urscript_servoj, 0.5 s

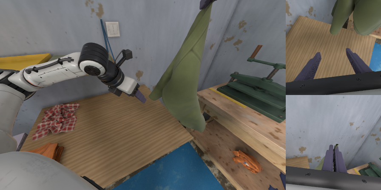R joints 109 9 -60 78 -132 78 -142, 632 43 1435, 90 32 -31, 37 -92 14, 3. L joints 86 65 -66 134 73 -87 56, 459 226 1097, 57 -10 -82, -18 -98 0, 80. Torso joints 400. Base. Head 26 37. Camera 148 39 1383, 72 35 -61, 44 -90 0
servoj([1.9108, 0.1614, -1.0396, 1.3696, -2.3032, 1.3598, -2.4760]) # right
rq_move(248) # right
servoj([1.5029, 1.1377, -1.1522, 2.3356, 1.2795, -1.5163, 0.9857]) # left
rq_move(96) # left
set_torso([0.400])
set_base([0.000, 0.000, 0.0000])
set_head([0.4517, 0.6507])

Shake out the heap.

servoj([1.9168, 0.1672, -1.0482, 1.3756, -2.2909, 1.3555, -2.4703]) # right
servoj([1.5036, 1.1332, -1.1534, 2.3368, 1.2773, -1.5198, 0.9897]) # left
set_base([0.000, 0.000, 0.0001])
